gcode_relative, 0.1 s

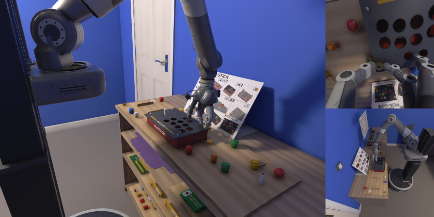R 576 -108 96, 0 0 -100, 27 96 0, 18, tips 0 -23 175, 30 95 176, 0 18 177, -30 95 176. Base. Camera -5 -688 477, 49 79 -36, 85 -53 1

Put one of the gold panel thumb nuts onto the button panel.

G91 G1 X0.3 Y-0.1 Z0.6 A0.0 B0.0 C-11.9 S3.8
